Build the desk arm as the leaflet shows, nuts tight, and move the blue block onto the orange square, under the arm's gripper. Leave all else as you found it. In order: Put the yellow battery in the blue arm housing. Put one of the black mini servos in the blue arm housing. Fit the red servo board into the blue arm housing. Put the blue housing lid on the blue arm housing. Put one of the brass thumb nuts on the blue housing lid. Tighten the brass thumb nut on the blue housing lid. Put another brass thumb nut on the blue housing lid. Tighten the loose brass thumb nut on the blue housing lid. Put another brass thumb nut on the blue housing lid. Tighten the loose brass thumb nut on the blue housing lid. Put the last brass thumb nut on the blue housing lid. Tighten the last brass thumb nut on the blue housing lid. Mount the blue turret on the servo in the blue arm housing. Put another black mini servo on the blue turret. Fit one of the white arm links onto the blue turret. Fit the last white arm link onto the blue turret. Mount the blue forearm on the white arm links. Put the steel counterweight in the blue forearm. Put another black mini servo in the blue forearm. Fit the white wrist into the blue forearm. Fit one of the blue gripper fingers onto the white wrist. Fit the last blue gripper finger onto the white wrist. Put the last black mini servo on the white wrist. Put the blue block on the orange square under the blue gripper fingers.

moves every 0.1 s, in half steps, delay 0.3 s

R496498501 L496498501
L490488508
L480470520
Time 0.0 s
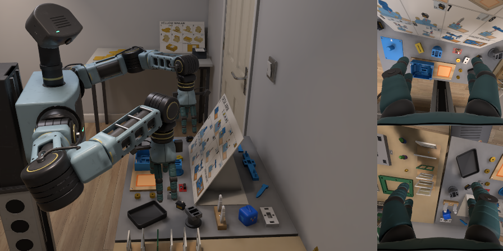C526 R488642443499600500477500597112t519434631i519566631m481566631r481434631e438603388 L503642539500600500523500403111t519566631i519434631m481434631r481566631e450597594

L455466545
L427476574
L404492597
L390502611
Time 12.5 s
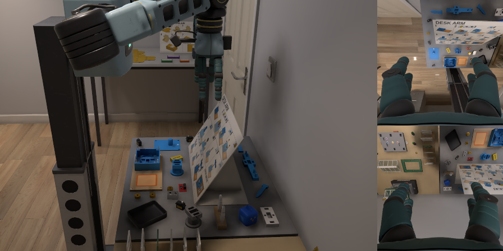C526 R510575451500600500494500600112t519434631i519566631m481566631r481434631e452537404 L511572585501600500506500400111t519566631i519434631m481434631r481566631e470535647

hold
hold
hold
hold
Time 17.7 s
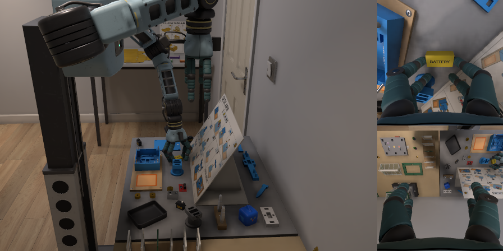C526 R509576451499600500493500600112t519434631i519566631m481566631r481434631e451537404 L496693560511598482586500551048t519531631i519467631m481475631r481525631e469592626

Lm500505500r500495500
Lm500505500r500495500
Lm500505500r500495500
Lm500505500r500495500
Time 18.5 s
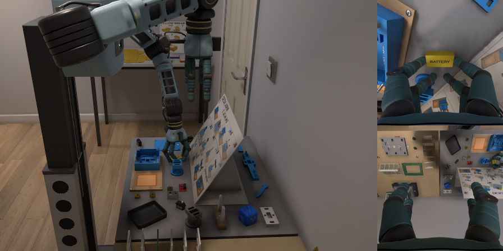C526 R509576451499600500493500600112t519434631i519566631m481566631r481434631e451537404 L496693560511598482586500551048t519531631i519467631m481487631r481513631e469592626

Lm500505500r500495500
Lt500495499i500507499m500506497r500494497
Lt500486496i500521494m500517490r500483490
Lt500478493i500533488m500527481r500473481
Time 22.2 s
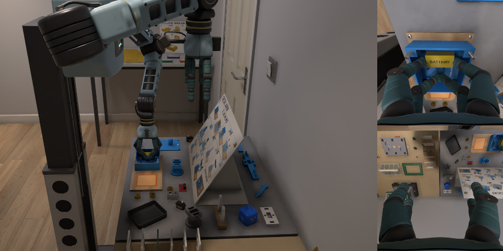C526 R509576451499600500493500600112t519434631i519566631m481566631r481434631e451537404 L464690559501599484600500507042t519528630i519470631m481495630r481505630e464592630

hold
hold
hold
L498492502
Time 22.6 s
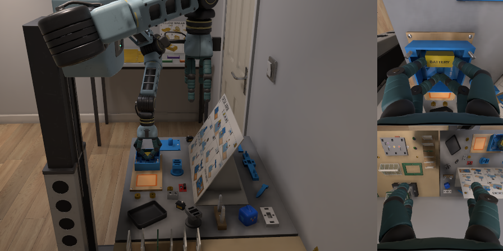C526 R509576451499600500493500600112t519434631i519566631m481566631r481434631e451537404 L464689559501599484600500507042t519528630i519470631m481495630r481505630e464591631

L498486502
hold
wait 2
L498498500
hold
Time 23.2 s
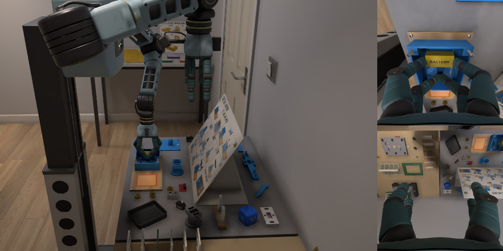C526 R509576451499600500493500600112t519434631i519566631m481566631r481434631e451537404 L464687559501599483600500507042t519528630i519470631m481495630r481505630e464591631

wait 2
L498500502498500500500
L500500504490498503500
L502502506481498509500
L502504506481498509500
L502506506
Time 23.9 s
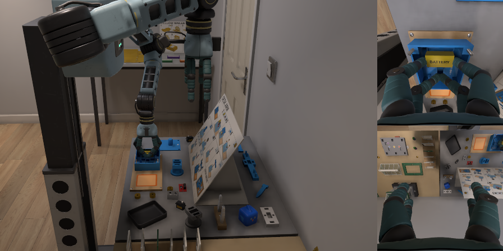C526 R509576451499600500493500600112t519434631i519566631m481566631r481434631e451537404 L464687558501599483600500507042t519528630i519470631m481495630r481505630e464591632

L502506504494500502500
L502504504500500498500
L500504502506502496500
L498504500510500495500
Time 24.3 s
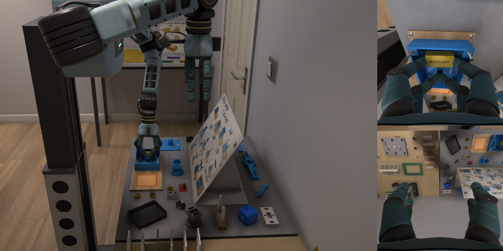C526 R509576451499600500493500600112t519434631i519566631m481566631r481434631e451537404 L464688559497597475600505508042t519528630i519470631m481495630r481505630e463589634

L498504498514500495500
L498506498514500493500
L498506498
L498508498506500496500
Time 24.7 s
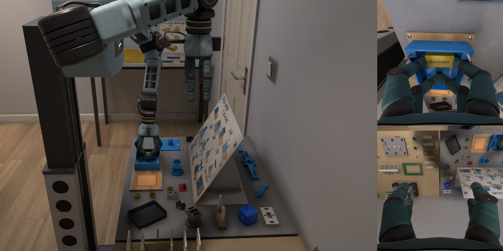C526 R509576451499600500493500600112t519434631i519566631m481566631r481434631e451537404 L464689559498597478600503507042t519528630i519470631m481495630r481505630e463590633

L496508498
L496508500
hold
hold
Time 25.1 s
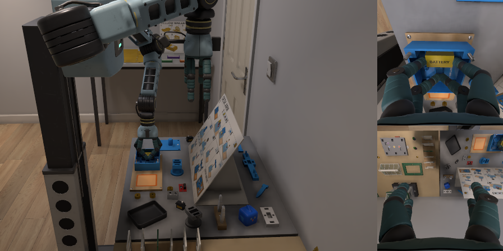C526 R509576450499600500493500600112t519434631i519566631m481566631r481434631e451537404 L464690559501599483600500507042t519528630i519470631m481495630r481505630e464592631

L498502500
hold
hold
Lt500488498i500520495m500516492r500484492
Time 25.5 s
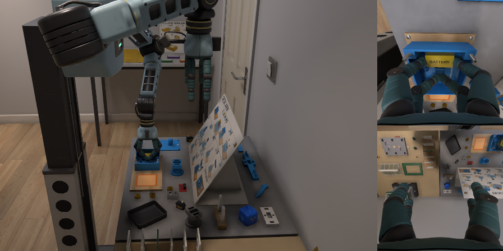C526 R509576451499600500493500600112t519434631i519566631m481566631r481434631e451537404 L464690559501599484600500507042t519528630i519470631m481495630r481505630e463592630

Lt500501500i500501500m500501500r500501500
Lt500502500i500498500m500498500r500502500
Lt500504500i500495500m500496500r500504500
Lt500511500i500488500m500484500r500517501
Lt500515500i500485500m500473501r500529501
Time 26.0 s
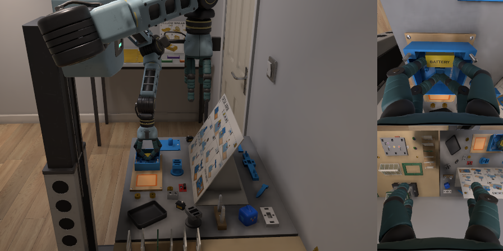C526 R509576451499600500493500600112t519434631i519566631m481566631r481434631e451537404 L464690559501599484600500507043t519529630i519470631m481494630r481506630e463592630

Lt500518500i500482500m500468501r500533501
Lt500520500i500479499m500480500r500520500
Lt500522500i500476499m500492500r500507500
Lt500524499i500473498
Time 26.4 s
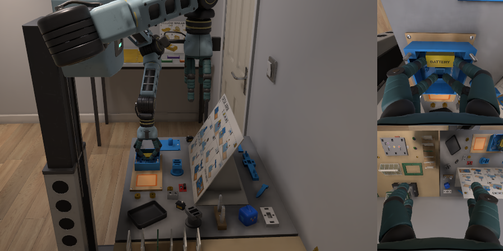C526 R509576451499600500493500600112t519434631i519566631m481566631r481434631e451537404 L464690559501599484600500507044t519530630i519470631m481477631r481524631e464592630

Lt500525498i500470498
Lt500527498i500467497
Lt500529497i500465496
Lt500531496i500462495m500497501r500499500
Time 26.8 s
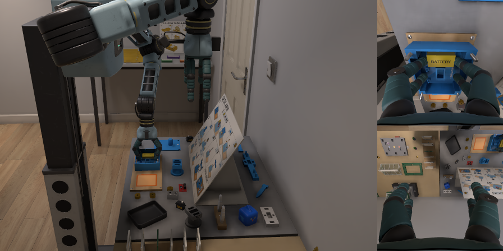C526 R509576451500600500493500600112t519434631i519566631m481566631r481434631e451537404 L464690559501599484600500507045t519532631i519471631m481466631r481536631e464592630

Lt500532495i500459494
Lt500534494i500456492
Lt500536493i500454491
Lt500537493i500451490m500496500
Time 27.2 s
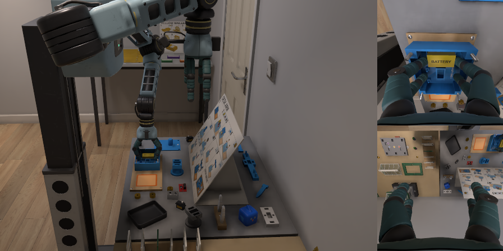C526 R509576451500600500493500600112t519434631i519566631m481566631r481434631e451537404 L464690559501599484600501507045t519533631i519471631m481466631r481536631e463592630

Lt500538493i500449488
Li500446487
Lt500538493i500445486m500495500
Lt500539493
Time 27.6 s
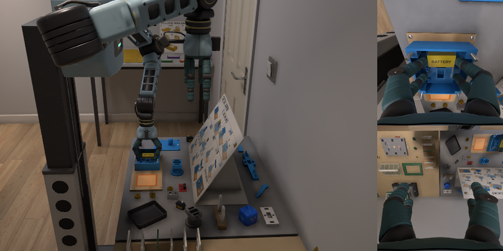C526 R509576451500600500493500600112t519434631i519566631m481566631r481434631e451537404 L464690559501599484600500508046t518534631i519471631m481466631r481535631e463592630

Li500444485
L502504500t500540492m500495500
L502502500t500541492
L502500500m500494500
L502494500
L502486500t501541492
L502476500e508486507
L502476502
L502474502t500507499i500491500m500504499r500495500
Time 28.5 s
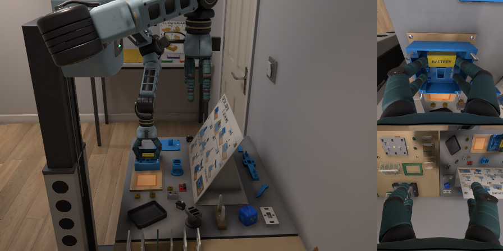C526 R509576451499600500493500600112t519434631i519566631m481566631r481434631e451537404 L463689559501599484600501508049t519535632i519470631m481466631r481535631e463592631

L502482502t499489498i500517498m500521497r500481497
L502490502t499477495i500534492m500534491r500469491
Lt500472494i500540487m500535488r500467488
Lt500504501i500490501m500486502r500515502
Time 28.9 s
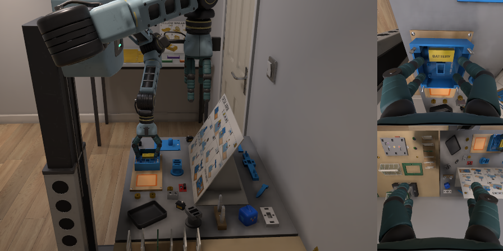C526 R509576450499600500493500600112t519434631i519566631m481566631r481434631e451537404 L464686558501599484600501508063t519541632i519462631m481464631r481533631e464590632

hold
Lt500516503i500473507
hold
hold
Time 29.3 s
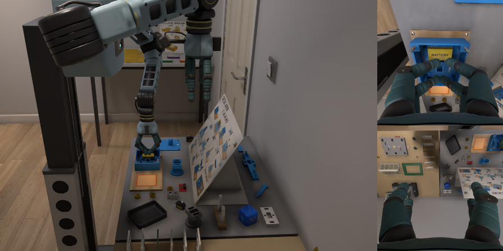C526 R509576451499600500493500600112t519434631i519566631m481566631r481434631e451537404 L464685559501599484600500507023t519524630i519485627m481484627r481515627e464590632

L505472510502510500500t500496500i500504500m500504500r500496500
L518448525502520500500t500495500
L544446557506542498500t500495500
L571464587508560499500t500495500i500505500m500505500r500496500
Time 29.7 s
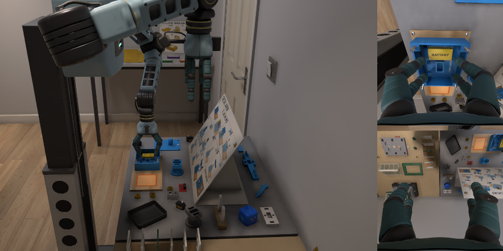C526 R509576451499600500493500600112t519434631i519566631m481566631r481434631e451537404 L464685559501599484600500507053t519535631i519466631m481466631r481534631e464590632

L589486610510576499500t500498500i500502500m500502500r500499500e534416532
L600500621512582497500t500494498i500510498m500510498r500491498e530422526
L602506625512584495500t500498500i500503500m500503500r500497500e515440523
L602508625510584495500t500491498i500513497m500513497r500487497e507452518
